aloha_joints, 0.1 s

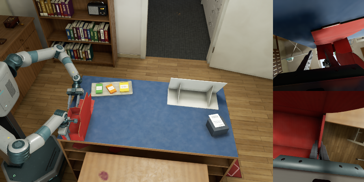R joints 90 32 -106 112 -96 75 -101, 541 -122 25, 0 0 -100, 3 -100 0, 8. L joints 47 63 -76 112 -40 34 -95, 489 138 41, 7 -94 -34, 99 4 11, 55. Torso joints 726. Base. Camera 1117 -955 1429, -7 69 -72, 99 11 1
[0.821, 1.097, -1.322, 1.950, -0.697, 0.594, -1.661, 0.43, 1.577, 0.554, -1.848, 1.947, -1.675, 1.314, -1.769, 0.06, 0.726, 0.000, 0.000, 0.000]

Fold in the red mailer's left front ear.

[0.892, 1.035, -1.416, 1.989, -0.772, 0.489, -1.572, 0.31, 1.576, 0.555, -1.846, 1.944, -1.667, 1.312, -1.778, 0.00, 0.725, 0.000, 0.000, 0.000]
